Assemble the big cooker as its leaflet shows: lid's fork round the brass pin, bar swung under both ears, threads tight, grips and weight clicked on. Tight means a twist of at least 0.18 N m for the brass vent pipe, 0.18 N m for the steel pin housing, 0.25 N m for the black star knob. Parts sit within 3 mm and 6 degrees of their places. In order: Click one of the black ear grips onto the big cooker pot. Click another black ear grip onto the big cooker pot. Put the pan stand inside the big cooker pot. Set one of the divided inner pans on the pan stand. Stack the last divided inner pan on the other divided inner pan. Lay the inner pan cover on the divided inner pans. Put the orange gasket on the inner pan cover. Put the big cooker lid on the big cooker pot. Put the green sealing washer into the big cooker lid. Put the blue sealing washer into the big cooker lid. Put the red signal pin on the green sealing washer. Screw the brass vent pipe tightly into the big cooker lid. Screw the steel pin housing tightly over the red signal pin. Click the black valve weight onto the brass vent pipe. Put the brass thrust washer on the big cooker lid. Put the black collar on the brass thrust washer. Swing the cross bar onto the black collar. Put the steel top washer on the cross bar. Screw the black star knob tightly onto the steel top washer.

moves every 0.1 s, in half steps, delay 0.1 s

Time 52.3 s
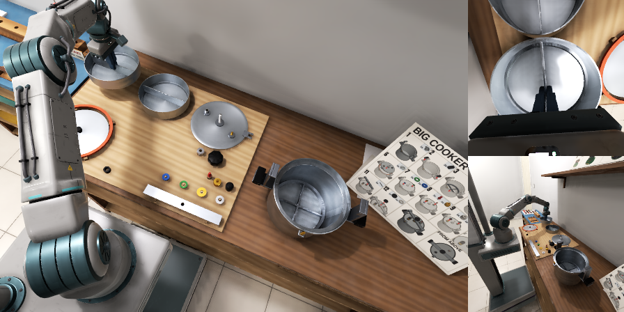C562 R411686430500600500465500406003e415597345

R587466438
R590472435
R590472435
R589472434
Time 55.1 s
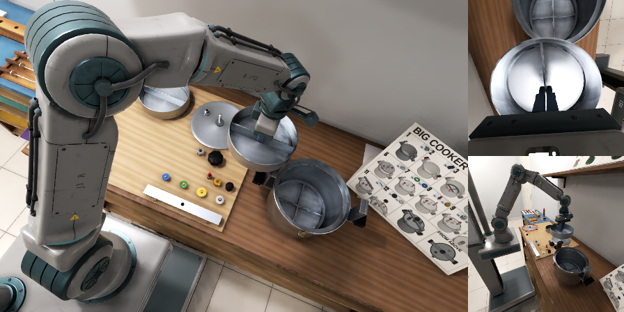C562 R541649338500600500464500407003e470555302

R587474438501500499500
R588476437
R590476435
R588486437500500500500
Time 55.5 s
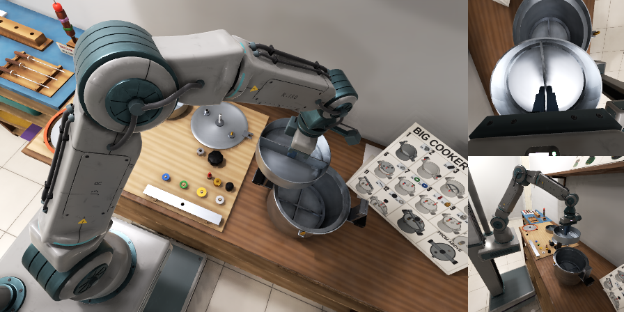C562 R560644325500600500464500407003e481559299

R585502439
R571538450
R550572463
R524586481e535538515
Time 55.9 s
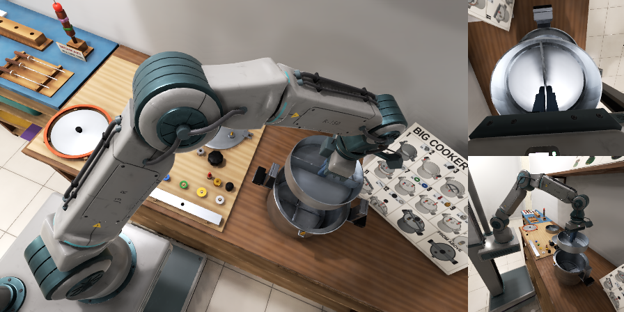C562 R576648313499600500464500407003e494567298

R507578493e523530517
R500556500
R499534501
R497514500
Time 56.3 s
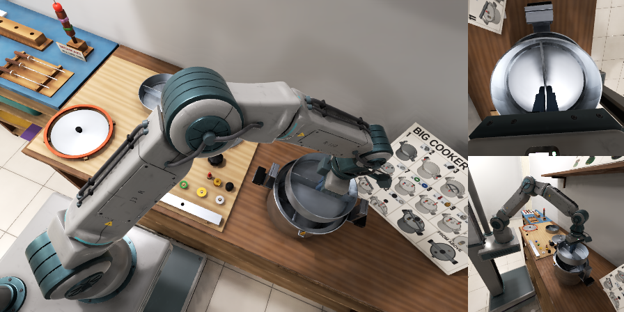C562 R579663311500600500464500407003e498572301

R497502500
hold
hold
hold
hold
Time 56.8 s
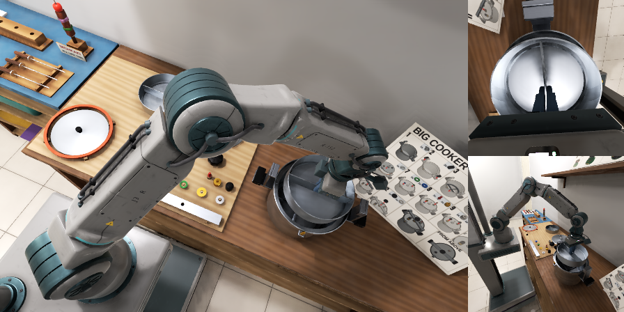C562 R578664311500600500464500407003e498572301

hold
R500506500
R500514500
R500524500
R500532500
R499552499
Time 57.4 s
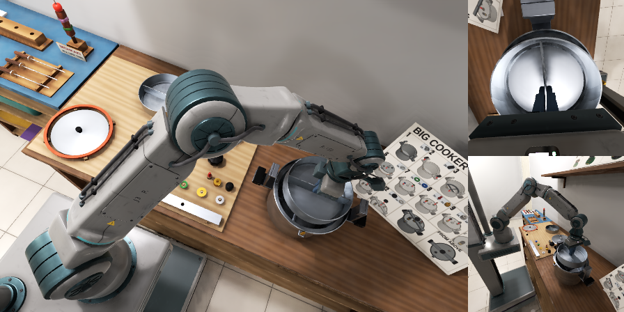C562 R579669311500600500464500407003e499573302

R500570500
R500578500
R500578500
R499576499
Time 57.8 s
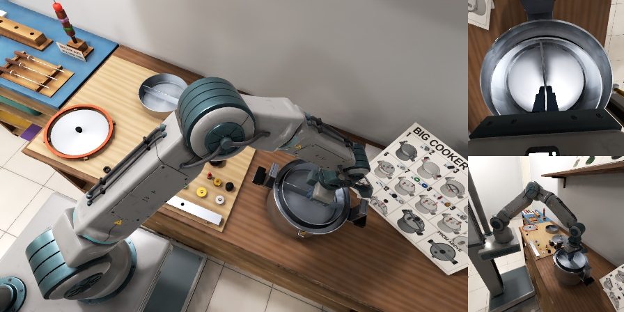C562 R579684311500600500464500407003e504580304

R499572501
R500558500
R500544500
R500528500
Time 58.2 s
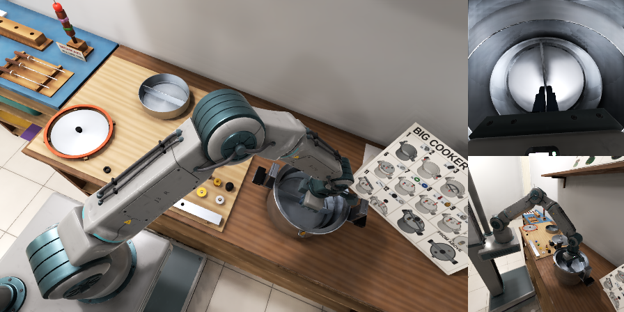C562 R579698311500600500464500407003e509587305

R499518501
hold
hold
R499500499
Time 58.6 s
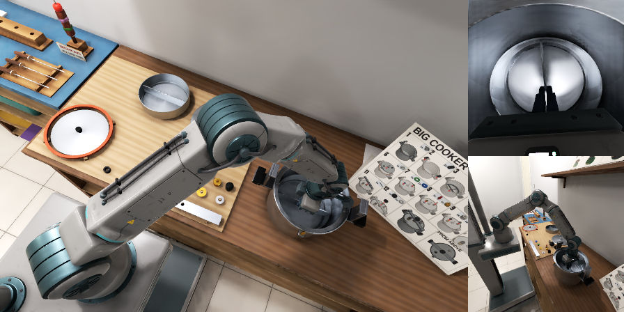C562 R579701312500600500464500407003e509588306

hold
R499502499501500501514
R500502500501500501512
hold
hold
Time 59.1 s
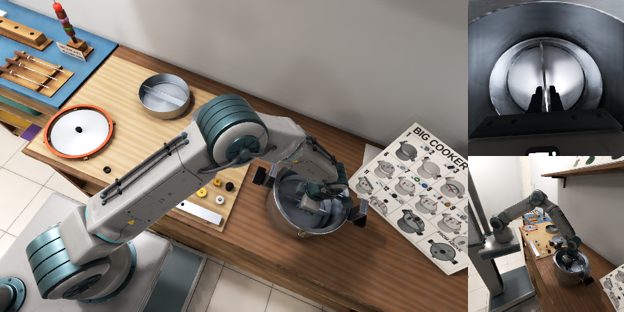C562 R579702311500600501464500407015e509588305

hold
hold
R500474500
R500448500
R500422500
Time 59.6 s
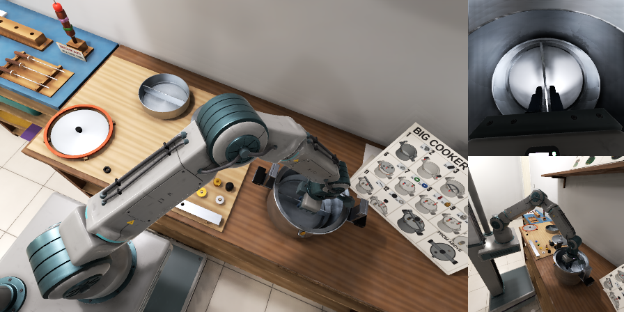C562 R579697311500600501464501407015e508586305

R499412499
R500406500
R500406500
R499406501
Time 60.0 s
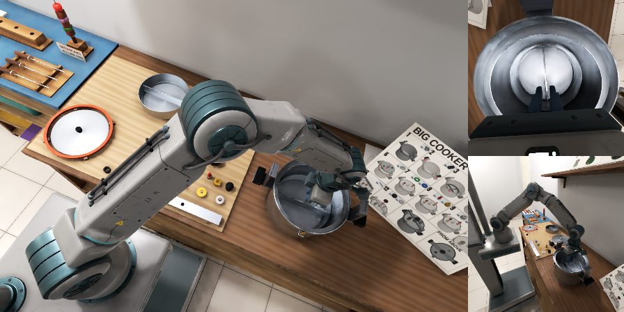C562 R579677311500600501464501407015e502576302

R499408501
R494408505
R485412513500500500504
R463428531
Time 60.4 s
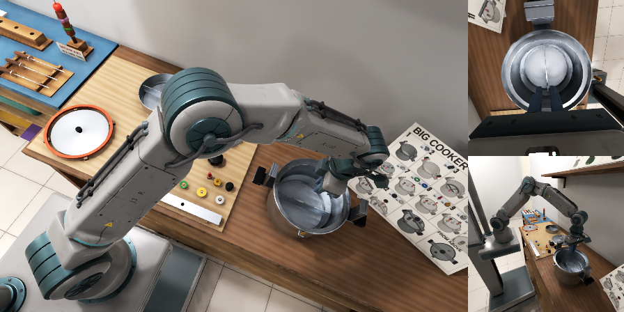C562 R577658313500600501464501407019e495569300

R442452549
R426484564499500501500
R418508571
R416522571
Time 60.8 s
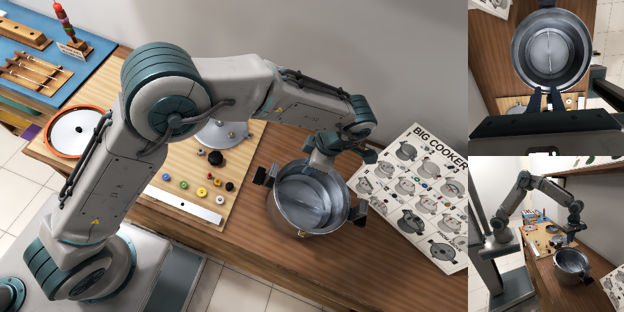C562 R563653325500600500464500407019e484562302

R416526571
R417526572
R418528571500500500504
R417526569
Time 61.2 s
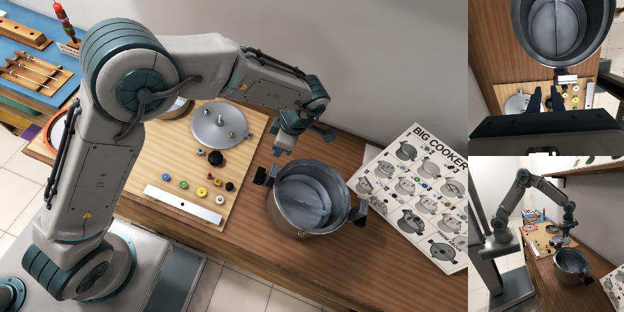C562 R545659340500600500464500407023e474559307

R416526571e454498530
R417526572
R417528572
R417526569
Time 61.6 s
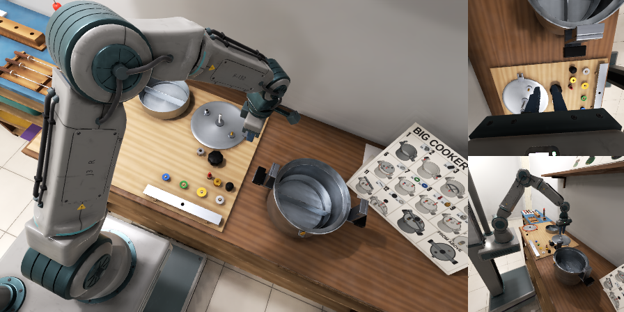C562 R527664355500600500464500407023e465559313

R418524571
R418526571
R417528572
R416526571
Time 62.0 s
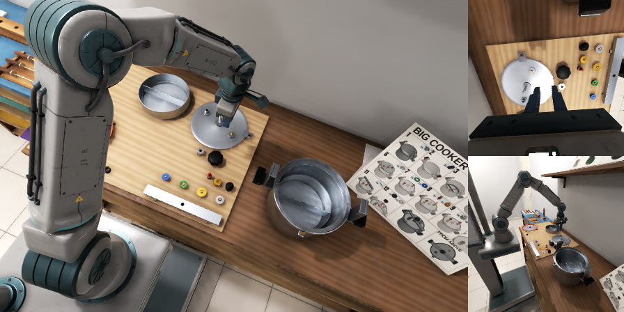C562 R510670370500600500464500407023e457562319

R417524569500500500505
R418526571
R418528571
R417526572500500500500
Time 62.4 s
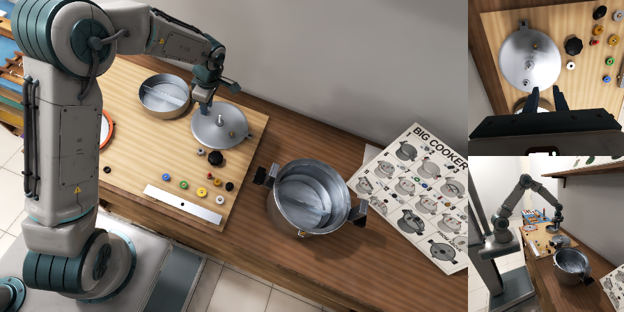C562 R492676384500600500464500407028e449566326

R418526571
R418526571
R418526571
R417526572
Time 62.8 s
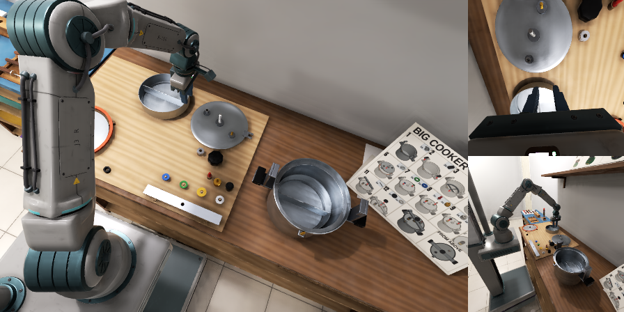C562 R475681399500600500464500407028e441574334

R418528571
R424530565
R433530557
R453528540
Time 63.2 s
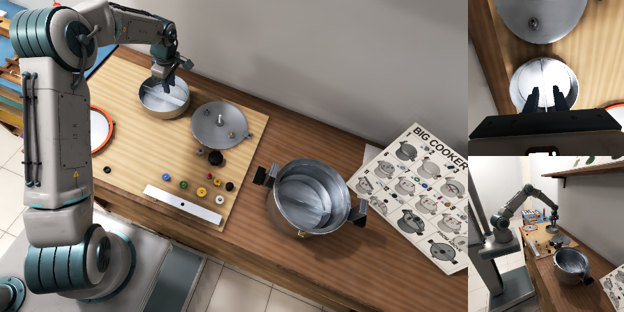C562 R458687413500600500464500407028e434584341

R473522521
R491512508
hold
hold
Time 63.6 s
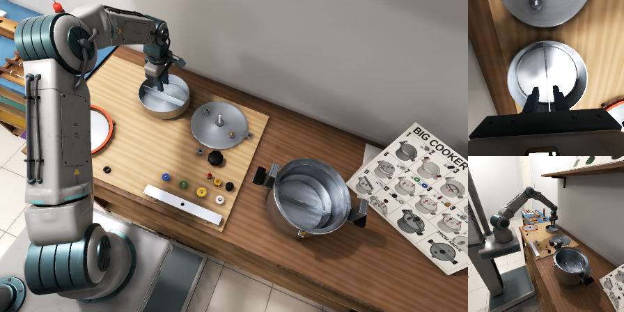C562 R455690416500600500464500407028e432587343

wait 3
R500500500
hold
hold
R500518497
R500536494
R500550494
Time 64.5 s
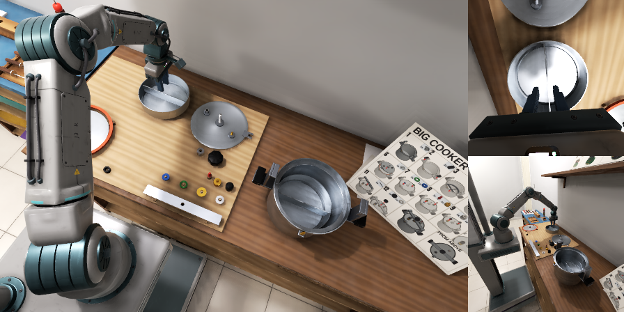C562 R455693416500600500464500407028e432589344

R500554497
R500544497
R501530499
R501512499
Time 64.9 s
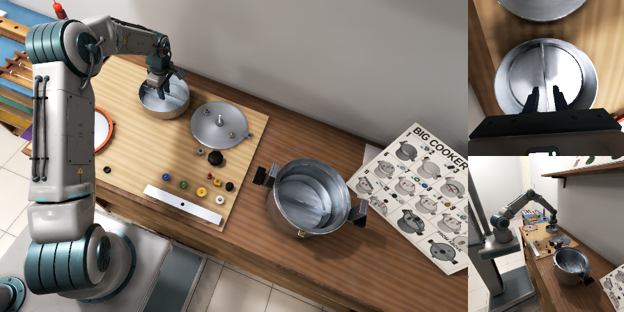C562 R455702415500600500464500407028e433593346

hold
R500500500
R500500500500500500472
hold
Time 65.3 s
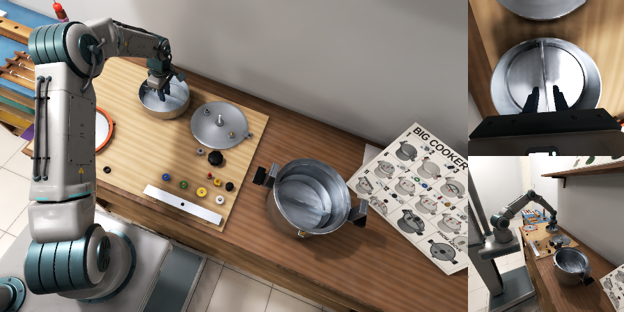C562 R455704415500600500464500407016e433593346

hold
hold
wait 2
R500478500
R500452500
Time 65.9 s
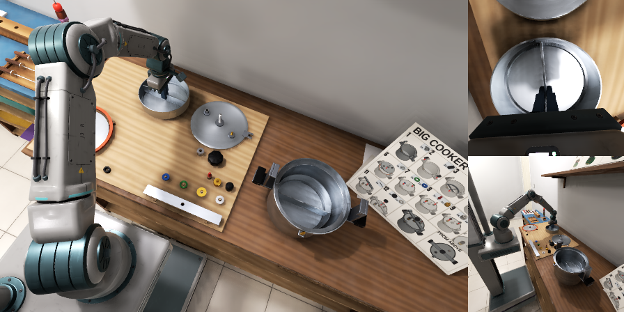C562 R455703415500600500464500407003e433593346

R501424501
R501410499
R501406499
R506408495
